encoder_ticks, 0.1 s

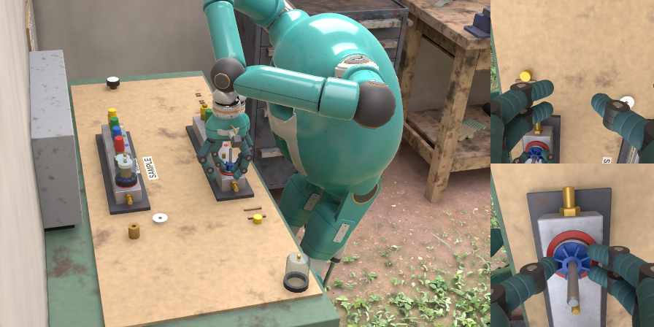R joints 143 11 -112 91 133 -52 92, 342 142 84, 1 0 -100, 99 -12 1, 27, tips 0 -22 146, 12 22 147, -12 22 147. L joints 105 90 -77 107 -73 93 34, 437 337 190, 0 0 -100, 99 -12 0, 35, tips 0 27 145, 12 -25 147, -12 -26 147. Torso joints 457. Base. Camera 909 1496 973, -35 -78 -52, -92 39 5
3679,2178,774,3088,3562,1454,3093,27,0,-22,146,12,22,147,-12,22,147,3243,3075,1173,3270,1223,3100,2439,35,0,27,145,12,-25,147,-12,-26,147,457,0,0,2048

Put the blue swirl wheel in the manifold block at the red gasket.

3680,2181,775,3087,3563,1451,3091,28,0,-23,146,12,22,147,-12,22,147,3219,2982,1164,3173,1185,3077,2425,35,0,27,145,12,-25,147,-12,-26,147,457,0,0,2048
